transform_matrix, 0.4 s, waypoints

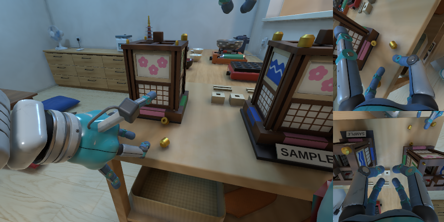R 308 -366 261, 0 0 -100, 98 -20 0, 27, tips 0 -20 123, 20 0 123, 0 20 123, -20 0 123. L 353 -162 34, 14 -80 -59, -99 -17 0, 27, tips 0 20 123, 92 0 112, 0 -20 123, -92 0 112. Base. Head -41 30. Camera 146 -59 229, 66 -57 -50, -65 -76 0
right matrix: 0.195 0.981 -0.002 0.308 0.981 -0.195 -0.001 -0.366 -0.001 -0.002 -1.000 0.261; gripper: 0.027; thumb: 0.000 -0.020 0.123; index: 0.020 0.000 0.123; middle: 0.000 0.020 0.123; ring: -0.020 0.000 0.123
left matrix: 0.096 -0.985 0.140 0.353 -0.579 -0.170 -0.798 -0.162 0.810 -0.004 -0.587 0.034; gripper: 0.027; thumb: 0.000 0.020 0.123; index: 0.092 0.000 0.112; middle: 0.000 -0.020 0.123; ring: -0.092 0.000 0.112
base: 0.000 0.000 0.000
head: -0.711 0.522

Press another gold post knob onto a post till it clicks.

right matrix: 0.190 0.982 0.003 0.308 0.982 -0.190 0.007 -0.365 0.007 0.002 -1.000 0.261; thumb: 0.000 -0.021 0.123
left matrix: 0.062 -0.985 0.158 0.331 -0.378 -0.170 -0.910 -0.174 0.924 -0.004 -0.383 0.027; gripper: 0.028; thumb: 0.000 0.021 0.123; index: 0.094 0.000 0.110; middle: 0.000 -0.021 0.123; ring: -0.096 0.000 0.108
head: -0.701 0.521
